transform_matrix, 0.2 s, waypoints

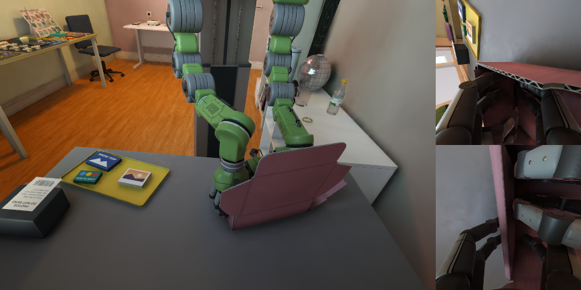R 594 -129 32, 8 0 -100, -7 100 0, 31, tips 18 -14 147, 18 33 147, -18 33 147, -18 -13 148. L 524 -106 35, -1 -79 -62, 1 62 -79, 14, tips 18 15 147, 18 -15 146, -18 -13 146, -18 23 149. Base. Camera 987 -275 541, -80 21 -57, 21 98 6
right matrix: -0.995 -0.067 0.076 0.594 -0.067 0.998 0.004 -0.129 -0.077 -0.001 -0.997 0.032; gripper: 0.031; thumb: 0.018 -0.014 0.147; index: 0.018 0.033 0.147; middle: -0.018 0.033 0.147; ring: -0.018 -0.013 0.148
left matrix: -1.000 0.009 -0.010 0.524 0.013 0.616 -0.788 -0.106 -0.001 -0.788 -0.616 0.035; gripper: 0.014; thumb: 0.018 0.015 0.147; index: 0.018 -0.015 0.146; middle: -0.018 -0.013 0.146; ring: -0.018 0.023 0.149
base: 0.000 0.000 0.000

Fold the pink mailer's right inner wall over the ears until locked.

right matrix: -0.995 -0.068 0.075 0.594 -0.067 0.998 0.007 -0.128 -0.075 0.002 -0.997 0.031; gripper: 0.016; thumb: 0.018 -0.005 0.142; index: 0.018 0.018 0.143; middle: -0.018 0.018 0.143; ring: -0.018 0.003 0.140
left matrix: -1.000 0.007 -0.016 0.523 0.016 0.616 -0.788 -0.109 0.004 -0.788 -0.616 0.023; middle: -0.018 -0.018 0.148; ring: -0.018 0.024 0.149
